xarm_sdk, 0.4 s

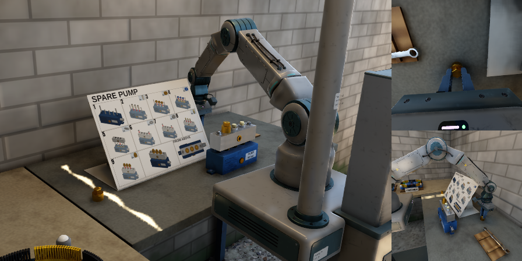R 680 -139 39, 0 -1 -100, -10 99 -1, 19. Base. Camera -537 845 587, 74 -59 -33, -61 -79 4
arm.set_servo_cartesian([679.9, -139.5, 38.6, -179.4, -0.3, -174.0])
arm.set_gripper_position(148)
base.move(0.0, 0.0, 0.0)

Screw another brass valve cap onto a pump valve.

arm.set_servo_cartesian([648.2, -151.5, 61.4, -179.5, -0.3, -165.8])
arm.set_gripper_position(87)
